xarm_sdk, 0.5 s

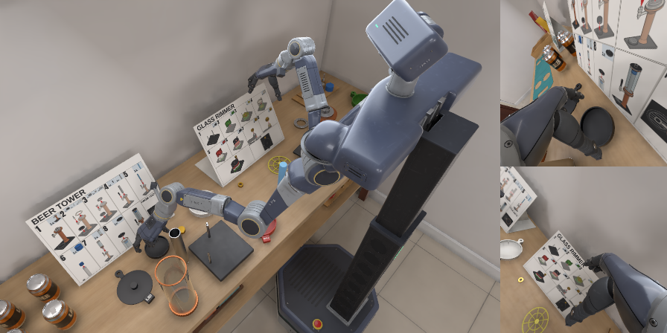R 500 -24 406, 0 0 -100, 94 34 0, 96, tips 15 -12 123, 21 106 124, 4 106 125, -13 107 122, -28 104 102. L 500 568 64, 0 0 -100, -13 -99 -1, 96, tips 15 12 123, 24 -105 124, 6 -106 125, -10 -40 66, -22 -39 60. Base. Camera -190 756 1196, 46 -46 -76, -71 -70 0
right.set_servo_cartesian([500.3, -23.8, 405.9, 179.9, -0.1, 109.7])
right.set_gripper_position(850)
right.move_thumb(14.9, -12.0, 123.1)
right.move_index(21.1, 105.6, 124.2)
right.move_middle(4.0, 106.3, 125.3)
right.move_ring(-12.5, 106.7, 121.6)
right.move_little(-28.1, 104.4, 102.2)
left.set_servo_cartesian([500.3, 567.8, 64.4, -179.7, -0.2, -7.6])
left.set_gripper_position(850)
left.move_thumb(15.1, 12.3, 123.0)
left.move_index(23.9, -105.4, 124.3)
left.move_middle(6.0, -106.2, 125.3)
left.move_ring(-9.9, -39.6, 65.9)
left.move_little(-21.6, -38.8, 59.7)
base.move(0.0, 0.0, 0.0)

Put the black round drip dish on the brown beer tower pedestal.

right.set_servo_cartesian([500.4, -23.8, 405.8, 179.9, -0.1, 109.7])
left.set_servo_cartesian([499.0, 567.4, 34.4, -180.2, 0.2, -7.1])
left.move_thumb(15.0, 12.1, 123.1)
left.move_index(23.5, -105.6, 124.3)
left.move_middle(5.5, -106.2, 125.3)
left.move_ring(-10.1, -39.8, 66.5)
left.move_little(-21.4, -38.8, 59.5)
base.move(-0.2, 0.0, 0.0)
